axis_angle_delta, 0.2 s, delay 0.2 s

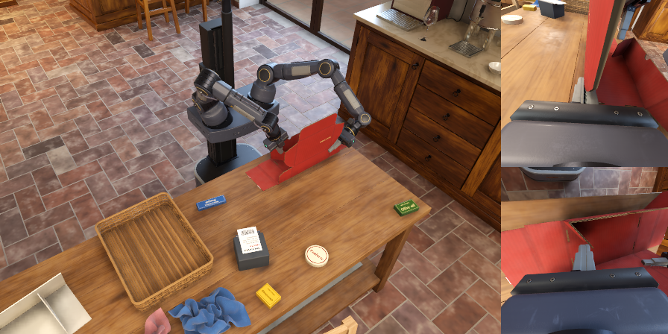R 494 -49 831, 0 34 -94, -1 94 34, 0. L 607 167 815, 0 -93 -38, -100 -2 3, 3. Base. Camera 1558 -955 2112, -58 40 -71, 57 82 0

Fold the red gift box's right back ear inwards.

right position: 4.7 -8.6 1.4; rotation: 0.86 -0.44 -0.26 18.1
left position: 0.0 0.0 0.0; rotation: -0.13 -0.93 0.33 0.4; gripper: 0.0
base: 0.0 0.0 0.0
